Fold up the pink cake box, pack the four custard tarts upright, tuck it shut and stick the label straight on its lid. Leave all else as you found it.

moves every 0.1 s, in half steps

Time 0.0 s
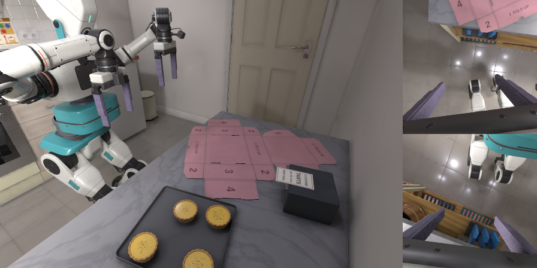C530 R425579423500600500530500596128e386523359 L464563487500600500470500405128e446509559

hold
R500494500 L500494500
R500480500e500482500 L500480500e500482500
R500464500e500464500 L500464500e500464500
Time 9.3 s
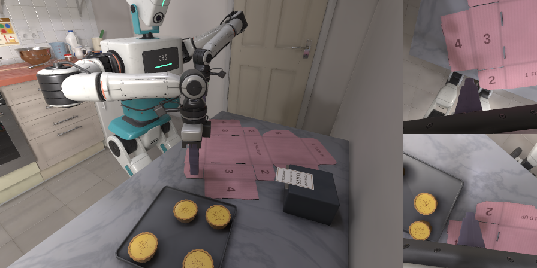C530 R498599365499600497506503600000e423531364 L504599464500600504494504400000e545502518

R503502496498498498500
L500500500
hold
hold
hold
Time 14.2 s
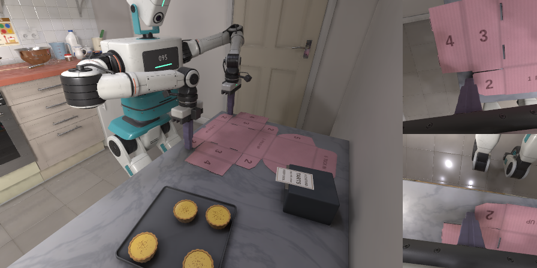C530 R490606411497600496554505584000e433533367 L540606490502600505446505416000e550516558

R508462517e509478505 L488460484
R513460520e515476508 L486460482
R510472516e509486505 L490470484495500503500
R505488507505500497500e496496499 L497486493
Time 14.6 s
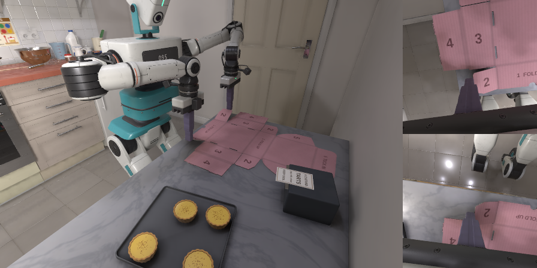C530 R491598413497600496554505584000e435528368 L539598488502600504446505416000e549513557

R493506489507500497500e473504490 L507504511493500503500
R484520473507500495500 L516520527493500503500
R483532475505500497500 L516534527493500503500
R488542484504500499500 L510542516
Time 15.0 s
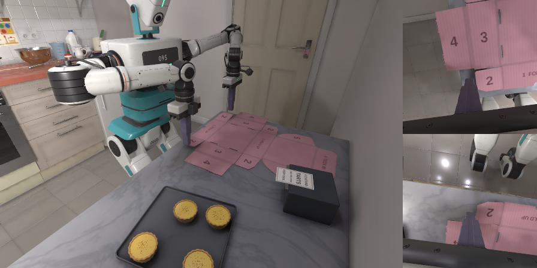C530 R489602410500600500554500584000e428531365 L541602491500600500446500416000e548518565

R495538491502500498500 L505538507498500502500
R498526498502500498500 L500526502498500502500e501508504
R507512509502500498500 L493514493496500501500e501496494
R512502518505500497500 L488502482495500503500e503496490
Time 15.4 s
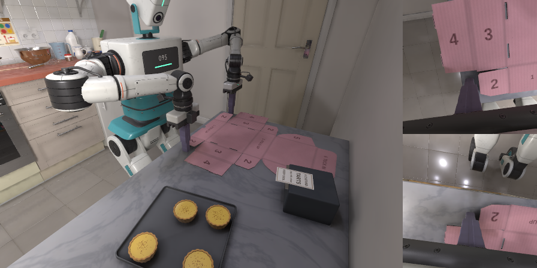C530 R489608409501600502554498584000e427534365 L541608492499600498446498416000e548520565

R513490520505500497500 L487490478495500503500
R514476518507500495500 L489476480493500503500
R517458525511500492500 L484456473489500507500
R525444540518500488500 L475444460482500512500
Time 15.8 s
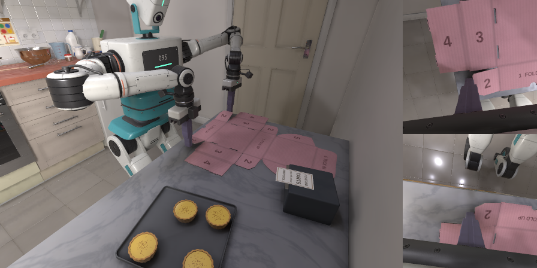C530 R491603413505600507554492584000e427533365 L539603488496600493446492416000e548519565

R537448556520500487500 L465448445478500513500
R543464569522500485500 L457464433476500515500
R543484567524500485500 L457484431475500517500e504498486
R543500567527500484500 L459498434473498516500e506508489
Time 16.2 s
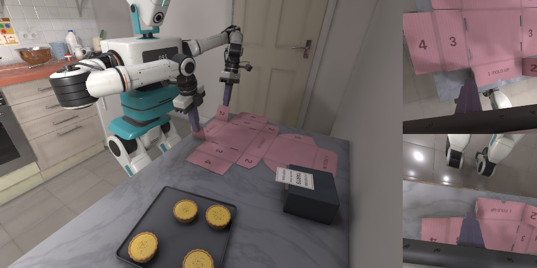C530 R499594426515596523552473581000e430533365 L530594475485596477448473419000e548518564

R540518562527500484500 L462518438474498514500
R535532555524500485500 L465532445476500515500
R526540542516500488500 L472538458484500512500
R518540529509500493500 L480538471491500507500
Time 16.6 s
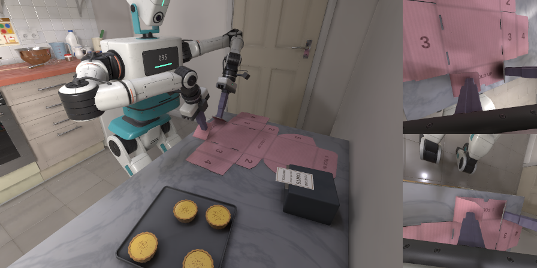C530 R507600438524589538548455575000e431542366 L523600463475589462452455425000e551523561

R511534520 L488534482
R507524511 L493524489
R502504502498500500500 L498504498500500498500
R497484493498500502500 L503486507502500498500
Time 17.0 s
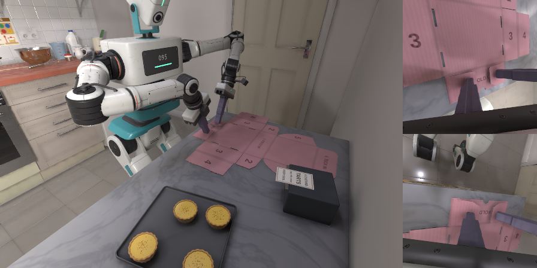C530 R509605441525589539548454575000e433544367 L521605460475589461452454425000e552525558

R490460482493500505500e500464498 L510460516507500495500e492476511
R484438473489500507500 L519438525511500493500e488460512
R477426464482500510500 L523426536518500490500
R476426456480500513500 L529426540520500487500
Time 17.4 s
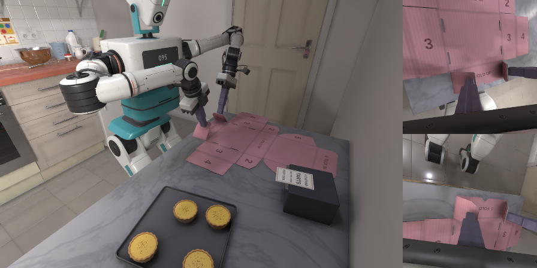C530 R505593435521593531550462578000e433535366 L525593466480593468450462422000e549518561

R479444447482500514500 L541444540520500487500
R487466434484500512500 L555466540518500490500
R494484416484500510500 L571484540515500492500
R497496405484500510500 L585496544515500492500e494498513
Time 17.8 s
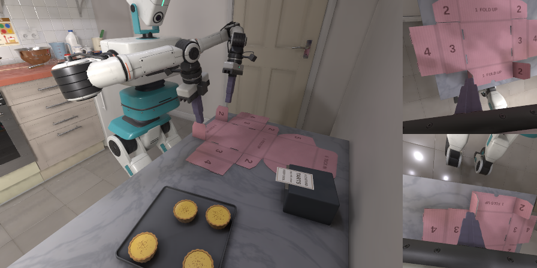C530 R502584420513597519552477582000e431528366 L537584475488597481448477418000e548514563

R498502399486500510500 L591502545516500490500e495496509
R498500399487500508500 L593502544514500490500e497500506
R498500399485500508500 L593502544514500490500
R498506401485500508500 L591506543514500490500
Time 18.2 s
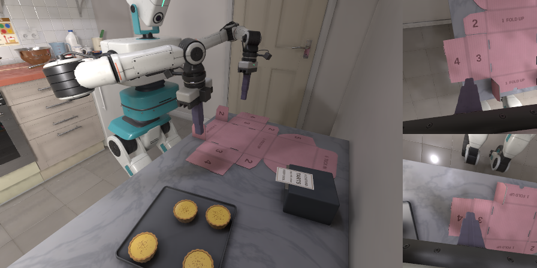C530 R502584398506599509554489584000e428527366 L557584485494599491447489416000e547514565

R499526411487500508500 L581526538513500492500
R499546423487500508500e504506501 L568546532513500492500
R500562443489500507500 L551562525511500492500
R501564462491500505500 L534566517509500493500e508510489
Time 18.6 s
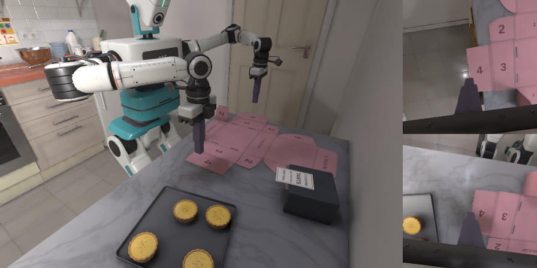C530 R501593381500600501554500584000e428529365 L572593492499600500446500416000e548518563

R499552478493500503500 L521550509505500495500
R500532488496500501500 L512530504503500496500
R501514496 L504514503
L502504500
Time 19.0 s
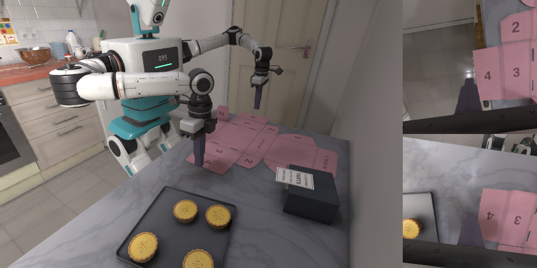C530 R501601378498600498554503584000e429532365 L575601493501600503446503416000e549519561

hold
hold
R500510502 L500510500
R501520504 L500522498
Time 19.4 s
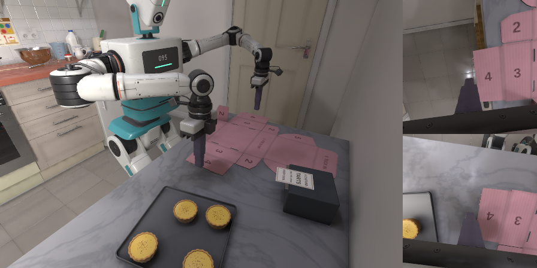C530 R501602378498600498554503584000e429532365 L575602493502600503446503416000e550519561

R501530506 L500530498500502500500
R503532508500502500500 L502532498
R505524509 L499524496
R507512509 L495512491
